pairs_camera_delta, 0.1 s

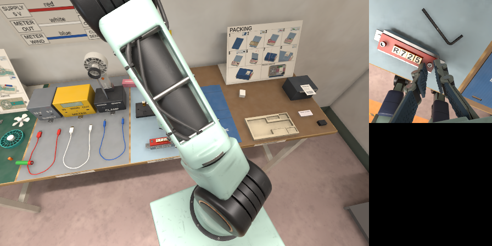R -49 64 801, 0 55 83, 63 -65 43, 17. Base. Camera 754, 0 -56 -83

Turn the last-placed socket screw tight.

position x=-2 y=-5 z=-9 rotation rx=+0.0 ry=-0.3 rz=-0.4 | base forward=+0 left=+0 turn_left=+0.0
